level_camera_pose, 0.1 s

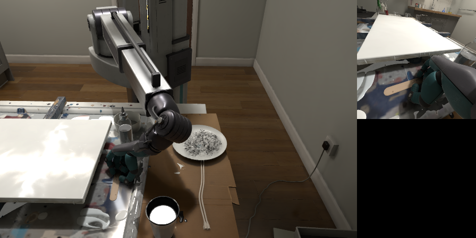R -162 557 500, -30 87 -38, -77 1 63, 5, tips 18 30 103, 18 65 104, 6 35 84, -8 31 76, -18 32 68. Camera 556, 1 58 82, 100 -1 0
R460639375470587462423501563005t500500500i500500500m500500500r500500500l500500500

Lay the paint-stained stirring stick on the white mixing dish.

R460640375472587460418500558001t500503500i500498500m500498496r500499496l502500496
